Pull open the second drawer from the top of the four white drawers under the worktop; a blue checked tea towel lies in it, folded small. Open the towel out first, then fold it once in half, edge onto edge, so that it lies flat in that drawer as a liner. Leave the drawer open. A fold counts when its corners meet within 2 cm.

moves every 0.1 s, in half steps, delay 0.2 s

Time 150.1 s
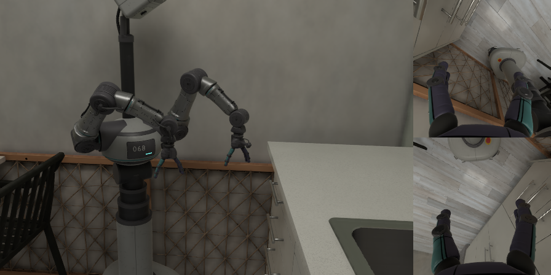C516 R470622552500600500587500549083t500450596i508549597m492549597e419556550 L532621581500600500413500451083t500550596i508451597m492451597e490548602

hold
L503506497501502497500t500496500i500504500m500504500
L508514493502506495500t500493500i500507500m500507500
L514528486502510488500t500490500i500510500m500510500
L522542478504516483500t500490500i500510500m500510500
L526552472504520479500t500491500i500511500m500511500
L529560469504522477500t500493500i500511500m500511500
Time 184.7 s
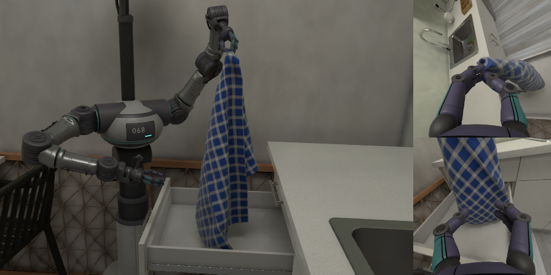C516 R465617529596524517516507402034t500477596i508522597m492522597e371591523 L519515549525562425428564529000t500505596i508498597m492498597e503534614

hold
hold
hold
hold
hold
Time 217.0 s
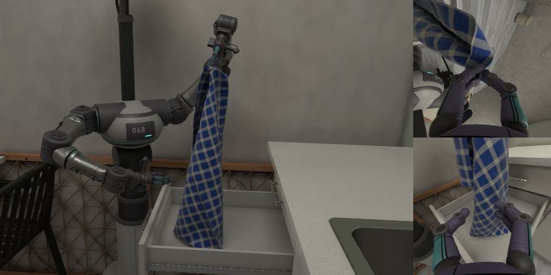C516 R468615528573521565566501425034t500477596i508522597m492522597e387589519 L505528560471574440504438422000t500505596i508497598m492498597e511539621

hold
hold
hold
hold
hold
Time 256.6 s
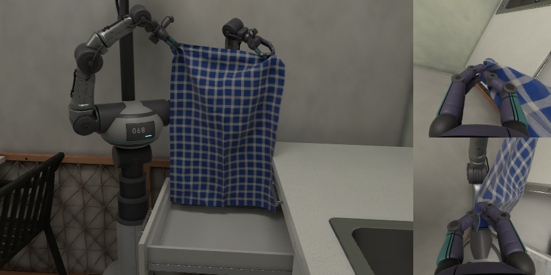C516 R473518593565558548540528413000t500494597i508499597m492501598e401526564 L558521588579548461439569462000t500505596i508498598m492498597e519549631

R497556454490504502500 L499542455497508510500
R496560448488506503500 L499550449500510511500
R496562441486508503500 L496558441502510510500
R496564437486510503500 L496564437502510510500
R495564435486510503500 L496568437502512510500
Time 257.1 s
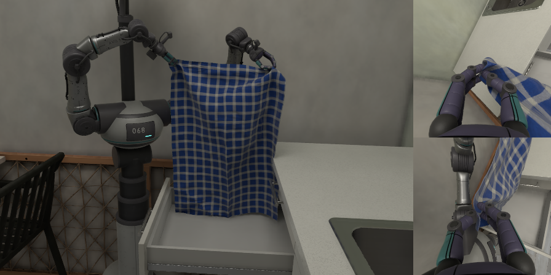C516 R472535578567564538534519408000t500494597i508499597m492500598e393527556 L558536573570556455429562467000t500505596i508498598m492498597e522553629

R496564437486510501500 L496570437502512510500
R496562437486510501500 L496570437503512512500
R494562438486508503500e485514474 L495568435503512512500
R496564437487508505500e493514471 L495568435504510509500
R498564436490506506500e498514473 L493568434503508507500
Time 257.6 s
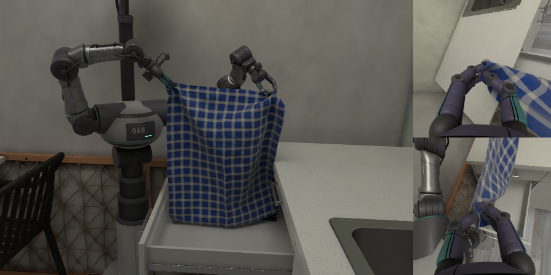C516 R471551562568570525526509404000t500494597i508499597m492500597e387531550 L557553557559563450420556476000t500504596i508498598m492498597e525558623

R498562436493504509500e503516475 L493568434503508507500
R497562434496504510500e509520473 L494568436505508507500
R499562434496504510500e510522472 L493568434507508506500
R500562435496504510500e514522471 L493566434507508506500
R498562436496504512500 L493566434504508505500
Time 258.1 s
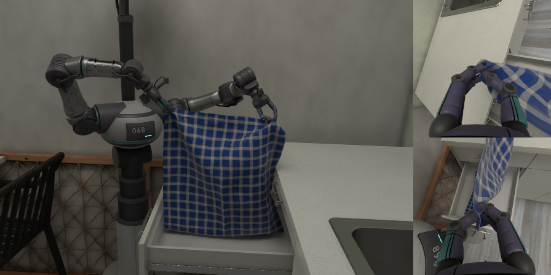C516 R471570542562577516521504402000t500494597i508499597m492500597e388536542 L555574537550570449415551486000t500504596i508498598m492498597e525562612

R498562436496504512500 L494568436504508505500
R498562436496502510500 L493570438506508504500
R500562435496502510500 L492570443506508504500
R500562435496504510500 L490574454506506504500
R498562436496504510500 L490578465508504503500
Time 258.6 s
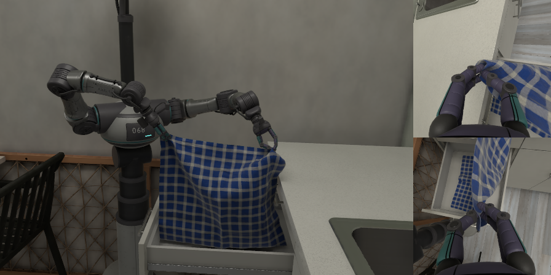C516 R470588525553584512518503402000t500495597i508499597m492500597e393543535 L552594520543575449412547495000t500504596i508498598m492498597e522568597

R499560438496504510500 L491580471509506501500
R498556442495502509500 L490576476509506501500
R499542455497502508500 L491560484
R499528470498502505500 L494540490504502500500
R499512487 L496520495
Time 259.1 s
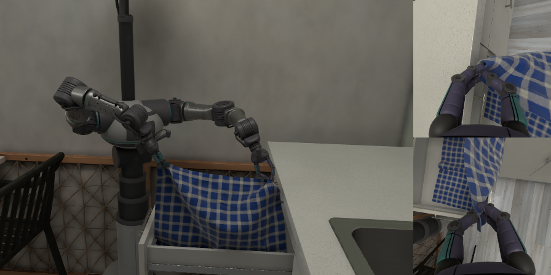C516 R470602510546588508515501401000t500495596i508499597m492500597e400551529 L550613513540578453411546501000t500504596i508498598m492498597e518577588

hold
hold
hold
R500500500
hold
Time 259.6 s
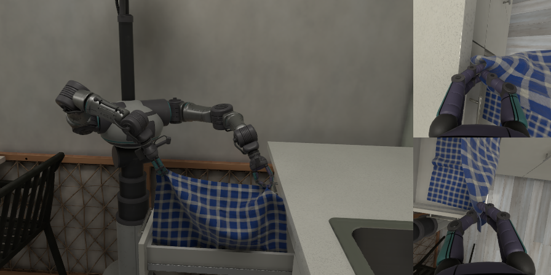C516 R470603509546588507515500401000t500495596i508499597m492500597e401552528 L550615513540579453411546502000t500504596i508498598m492498597e517578586

hold
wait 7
R501508514501500502500 L502508510502500499500
R502520532504500505500 L502518521504500499500e516512519
R504534552506498509500e510500503 L502532536506500498500
R506546569508498510500 L502542549509500496500
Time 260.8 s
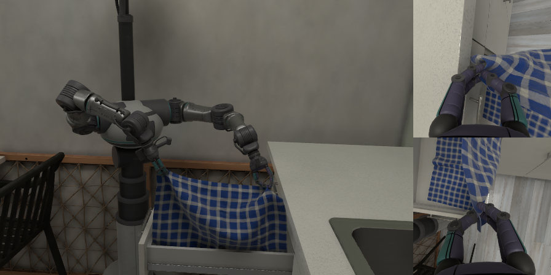C516 R470605512545589508515502401000t500495596i508499597m492500597e401552529 L550616515540579454412547503000t500504596i508498598m492498597e519579588

R508552579509496512500 L502550558512500497500
R509552581509496512500 L503554561512498497500
R509554581509498512500 L504556563511498496500
R507554581510498513500 L504554563513500495500
R507554581510498513500 L502554564514500497500
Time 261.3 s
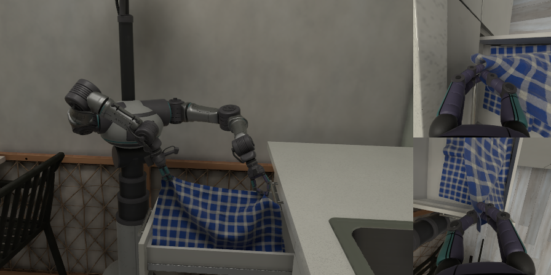C516 R472621535534592517517512402000t500495596i508499597m492500597e409552532 L551632532544582464414550507000t500504596i508498598m492498597e525583600

R506554579509498512500 L503556561514500497500
R506556579509496512500 L505554561514500497500
R508556579509496512500 L507552562516500496500
R507556577506498510500 L509550561518500497500
R506556573505500507500 L512548558521500498500
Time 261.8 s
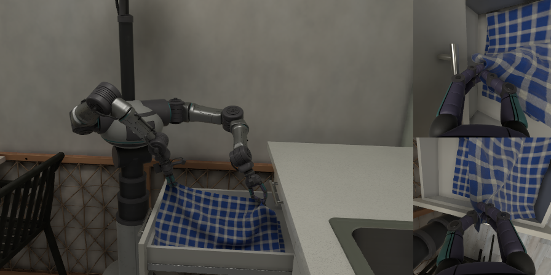C516 R474636557522594526518522404000t500495596i508499597m492500597e424556538 L553647549547585475415551514000t500504596i508498598m492498597e528586610

R504558569504502505500 L514546557521502498500
R505560565504502505500 L516546556521502498500
R504556559e540542529 L515542552521500498500
R502550553501500504500e526552511 L514538546519500499500
R501550556501500504500e515568494 L512538547519502499500
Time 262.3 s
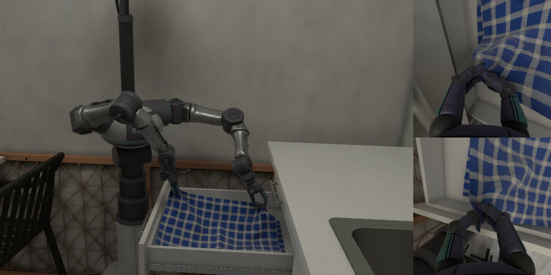C516 R475651573519594529516526405000t500495596i508499597m492500597e438565547 L556658563548587490416549524000t500504596i508498598m492498597e529590613

R504554559501502504500e509582490 L514540550521502498500
R504550552e506582493 L513536544519500499500
R503538540501502502500e502568499 L509526533514500499500e498508494
R502524525e500542500 L506514519e499510503
L503506507502500499500
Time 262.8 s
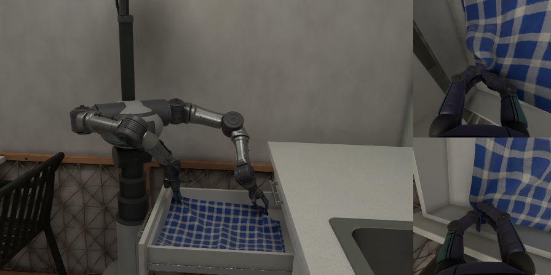C516 R476664588516594530514528405000t500495596i508499597m492500597e440585546 L560668576550587505417545533000t500504596i508498598m492498597e528593613

hold
hold
L498498501
hold
hold
hold
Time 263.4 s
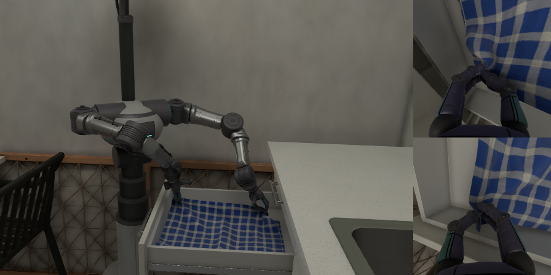C516 R476665588516594530514528405000t500495596i508499597m492500597e440587547 L560669576550587505417545533000t500504596i508498598m492498597e529594614

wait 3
R500490489e490502485 L497490488496500500500
R498476475499500498500e479498470 L492480475490500502500
R496460457e464492452 L485466458482498503500
R496446441499498496500e454478445 L481454443475496502500
R496438431498498494500e455462451 L478446434470496501500e502490499
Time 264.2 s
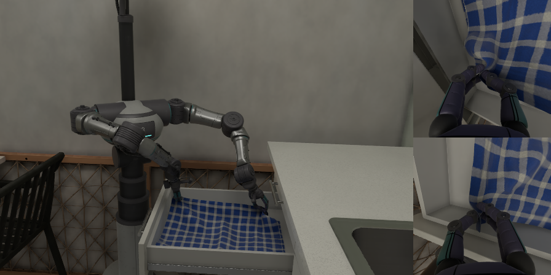C516 R476660583517594530514528405000t500495596i508499597m492500597e436586541 L559664571549587499416547529000t500504596i508498598m492498597e529592614

R494434427496498495500e456450460 L475442428468496502500e501484497
R494432425496498495500 L477440427469498504500
R493432423496498495500 L479438426471498503500
R494434421495500493500 L485436426475498503500
R494438421494500491500 L488436427480502504500
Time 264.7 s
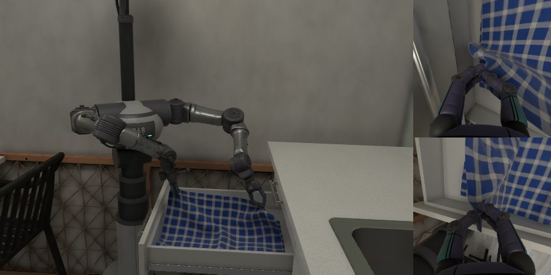C516 R475642563521594527517524404000t500495596i508498597m492500597e422575529 L553649551547585476415551512000t500504596i508498598m492498597e529588611

R493440419494502490500 L493434428484504504500
R491442418492502486500e442484478 L495432429486504503500
R491444418492502486500e443490482 L497432428488502503500
R491444418492504486500e452490487 L496434431489502504500
R492446421492504486500e458490491 L495438435489504504500
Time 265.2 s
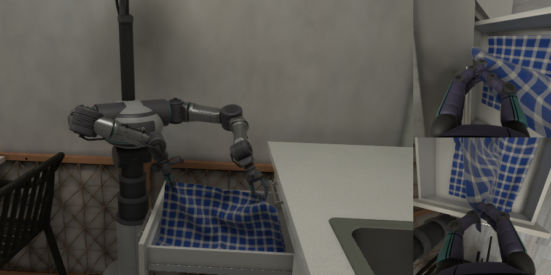C516 R473626540531593521518516403000t500495596i508498597m492500597e407569523 L550631531543582463413549506000t500504596i508498598m492498597e526582601

R493452429491502488500e467494494 L495444439491504504500
R496464446494502491500e480496497 L498456453492502501500
R497478465498502494500e487498499 L500472472494502500500
R500498494499500498500 L499498492498500501500
R503520518501498502500 L502524510502500499500
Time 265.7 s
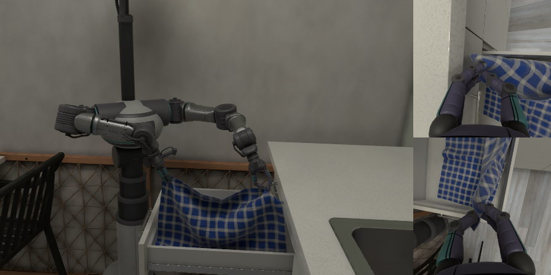C516 R471615524541590515516509402000t500495596i508498596m492500597e399567522 L550618517540580455412547505000t500504596i508498598m492498597e520579590

R505540539504498505500 L502546527504500499500
R505550556507498508500 L504560542506498500500
R505554567506498510500 L504564554510496498500
R506554575507498512500e542516507 L504562563511496496500
R507552577508498514500 L504562569511496496500
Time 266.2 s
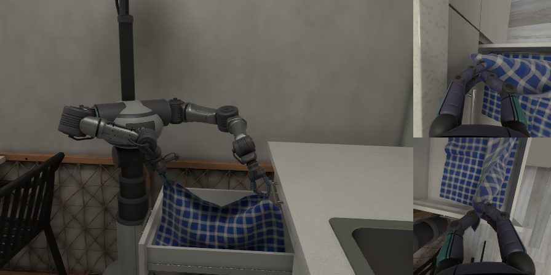C516 R472625535535592519518513402000t500495596i508498597m492500597e404569522 L550630525541581459412548506000t500504596i508498598m492498597e523583596

R507552577508498514500 L504560569511496496500
R509552576507498512500 L504560569512498497500e515526542
R509552576506498510500 L506558569514498497500e511526539
R508552574504498511500 L510554567516498496500e507516529
R509552570504500509500e546536524 L512550568520500496500e505510524
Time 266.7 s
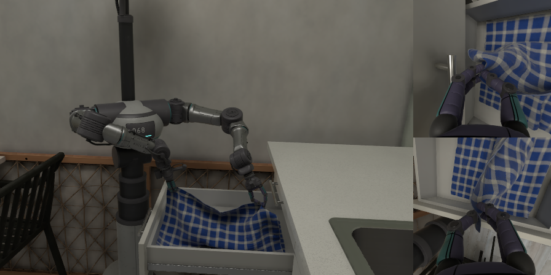C516 R475640556524594526517522404000t500495596i508498597m492500597e418575527 L552647544546584470414550509000t500504596i508498598m492498597e528588608

R508552568504502505500e543540526 L514548568523502497500e504510520
R507552566503502503500e543534532 L516546567525502498500e502510516
R509552565501500504500e543534539 L520542567527502498500e501512514
R509552565501500504500 L520542567527504498500
R508552564503502503500e533544539 L520542565527504498500
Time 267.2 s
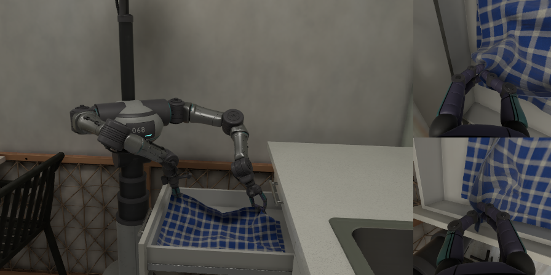C516 R477655575518594529516526405000t500495596i508498597m492500597e431584535 L556660563548587488416549521000t500504596i508498598m492498597e529591613

R507550560503502503500e523556536 L518540562525502497500
R506538547e511556528 L513530549518502497500
R504526533501500502500e504544520 L509520533514502499500
R502514516e503524512 L504510516
Re501506504
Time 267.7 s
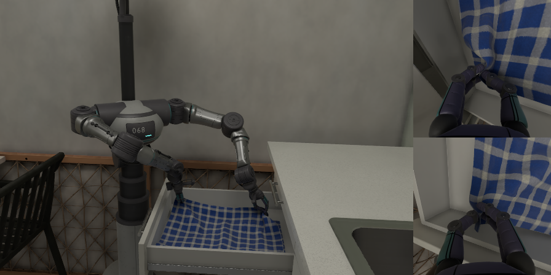C516 R479666589516594530514528405000t500495596i508498597m492500597e436597544 L561669577550587504417546533000t500504596i508498598m492498597e529594615

L500500500
hold
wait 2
R501512502496502501500e498516505 L499506503498498501500
R501524504492504501500e498530512 L500516506494494500500
R502532506490506502500e499536518 L502524510490492502500
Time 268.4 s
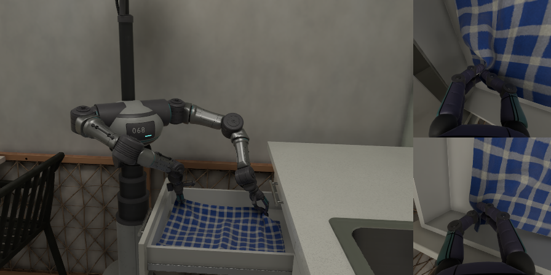C516 R479667589516594530514528405000t500495596i508498597m492500597e436599545 L561670578550587505417545533000t500504596i508498598m492498597e528595615

R502538506488506503500e499538524 L501530514486490503500
R502540506488506503500e498540527 L501532514484488502500
R502538506487506501500e496538527 L501532514486490501500
R502534506489506500500e495536526 L502526510488492503500
R500528504492504501500e494530524 L501520508493494503500
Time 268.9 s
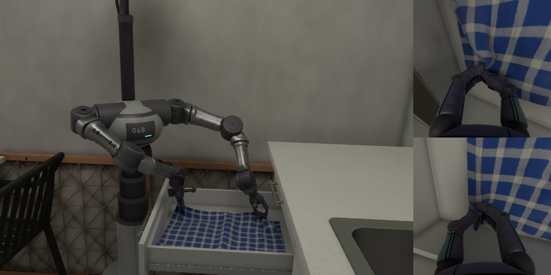C516 R480677591515597520508519402000t500495596i508498597m492500597e436610551 L561678581548588499414547520000t500504596i508498598m492498597e528599617

R499516503494502502500e498518516 L500510504496496501500
R501506502
L501502502
hold
hold
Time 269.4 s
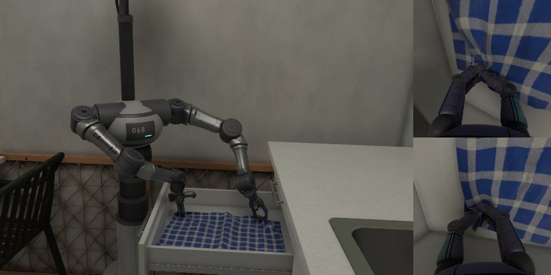C516 R480682591515598514505513401000t500495596i508498597m492500597e435614555 L562681582546588497413546514000t500504596i508498598m492498597e527601617

hold
hold
R500502500e494510500
R500504500e490514502
R498506501e493512503
hold
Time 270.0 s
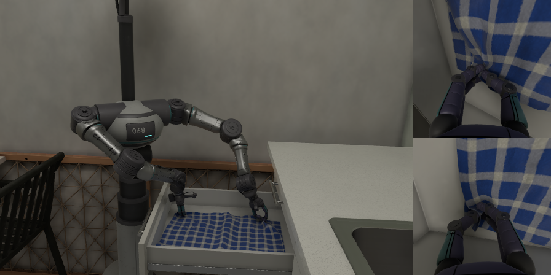C516 R480682591515598514505513401000t500495596i508498597m492500597e434616555 L562681583547588497413546514000t500504596i508498598m492498597e527601617

R500504500 L500500500
R499506498
Re493510503
R500498500e500500500
hold
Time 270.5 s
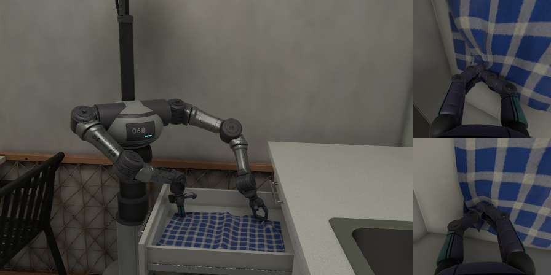C516 R480683591515598514505513401000t500495596i508498597m492500597e433617555 L562681583547588497413546514000t500504596i508498598m492498597e527601617

hold
hold
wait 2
R494500500
R488500498
R488500496499500498500e486510491
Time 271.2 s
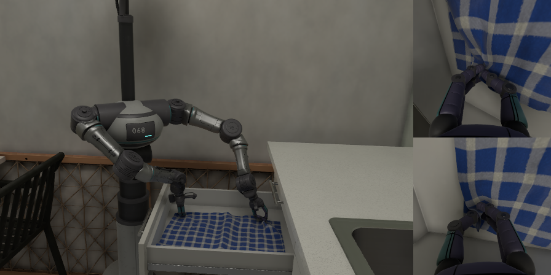C516 R479683591515598514505513401000t500495596i508498597m492500597e434616555 L562681583546588497413546514000t500504596i508498598m492498597e527601617

R490500497e484514491
R488500498
R488500498
R488500498
R488500498
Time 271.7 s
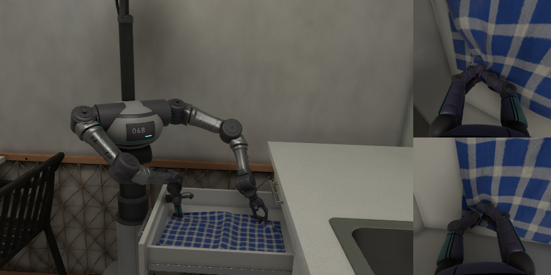C516 R477683591516598514506513401000t500495596i508498597m492500597e431618552 L562681583546588497413546514000t500504596i508498598m492498597e527601617

R488500498
R489500500
hold
hold
hold
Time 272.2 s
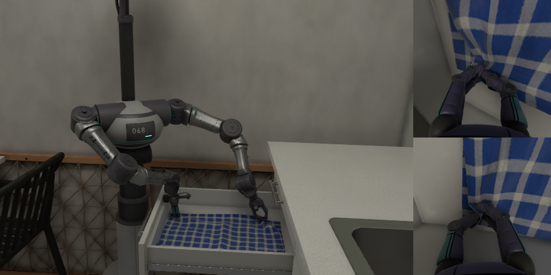C516 R474683590516598514506513401000t500495596i508498597m492500597e430618551 L561681583546589497413546514000t500504596i508498598m492498597e527601617

R500496500 L502498499
R502492499 L503496501
R504492499 L506498500
R508494499 L511500500
R510500498 L511500500
R507506497 L508500499
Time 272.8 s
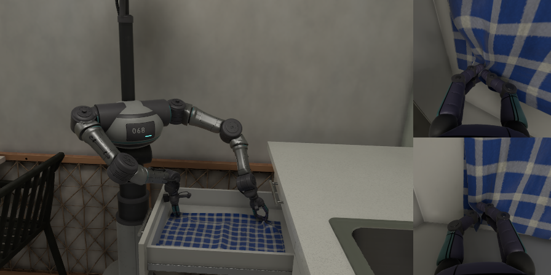C516 R475682590516598514505513401000t500495596i508498597m492500597e430617551 L563681583546589497413546514000t500504596i508498598m492498597e527601617

R504508499
R500508500 L503500501
hold
hold
hold
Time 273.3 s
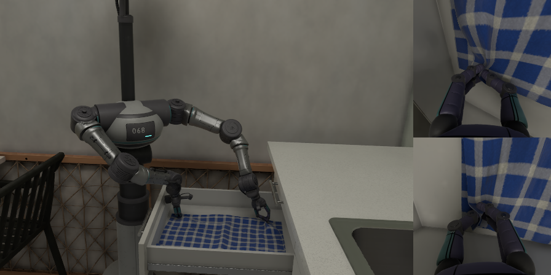C516 R476683590516598514506513401000t500495596i508498597m492500597e431618552 L564681582546589497413546514000t500504596i508497598m492498597e527601616

L504500499i500515491
L506500500t500491494i500508495m500506496
L508498499t500506499i500493498m500492499
L508498499t500516500i500483499m500482500
L506498500t500518501i500482499m500480500
L506498500t500515501i500485500
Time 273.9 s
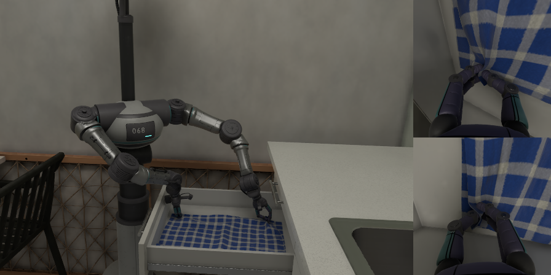C516 R476683590516598514505513401000t500495596i508498597m492500597e431618552 L566681582546588497413546514007t500510595i508491597m492492596e527601615

L506496500t500506500i500493500m500494500
L506490500499500498500i500498500
L500476500500502494500t500499500
L492462501499504492500
L490460502499504492500
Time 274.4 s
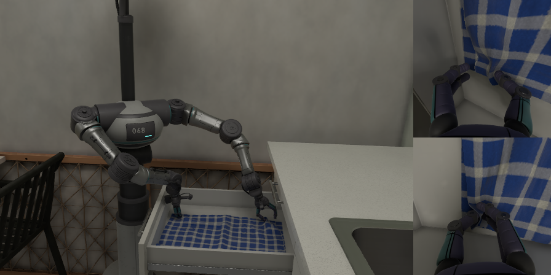C516 R476683590516598514506513401000t500495596i508498597m492500597e431618552 L567678582548588496414548515033t500523596i508478597m492479596e528600616

L492466501500504494500
R500502500 L494480500500502496500
hold
hold
hold
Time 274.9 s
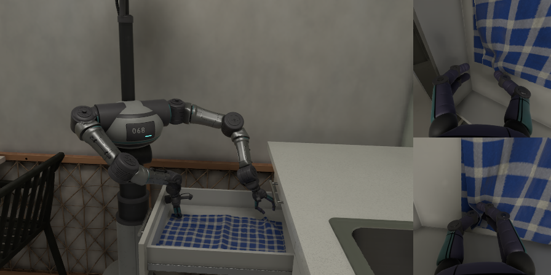C516 R476683590516598514505513401000t500495596i508498597m492500597e431618552 L565671582553585495417553517032t500522596i508478597m492479596e529595621

L509500501500502496500t500497500i500503500m500503500
L518502501498504490500t500493500i500507500m500507500
L527508502499508486500t500490500i500510500m500509500
L531514503499508481500t500495500i500505500m500504500
L524524501499504486500t500495500i500505500m500504500
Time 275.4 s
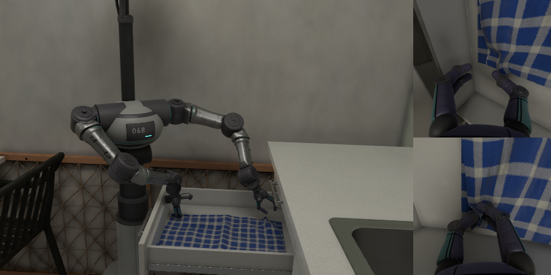C516 R476683590516598514506513401000t500495596i508498597m492500597e431618552 L569672583558581493421558519020t500516596i508484597m492484596e529596620

L513532501499502492500t500498500i500501500m500501500
L504530500t500493497i500506498m500505498
L500524500t500499500i500502500m500502500
L498514501t500497500i500502500m500502500
L500506500t500492497i500506498m500506498
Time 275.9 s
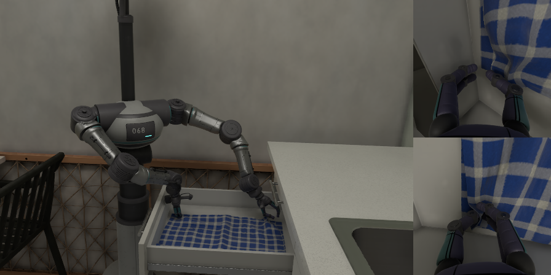C516 R476683590516598514506513401000t500495596i508498597m492500597e431618552 L572679583564577491426564520008t500509595i508490596m492489596e526603616

Lt500502501i500500501m500501501
Li500499501
hold
L500500500
L500502500i500499500
